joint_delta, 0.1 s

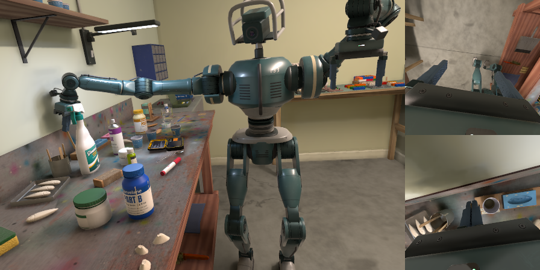R joints 95 76 -66 31 54 -88 37, 335 -824 150, 5 -35 -94, -100 -8 -2, 1. L joints -22 139 37 98 134 -88 33, 416 274 270, 0 0 -100, 0 -100 0, 110. Torso joints 382. Base. Camera 1256 1 392, -93 -22 -29, -20 97 -10

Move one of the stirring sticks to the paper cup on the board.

R477497500489507505522501 B500500500
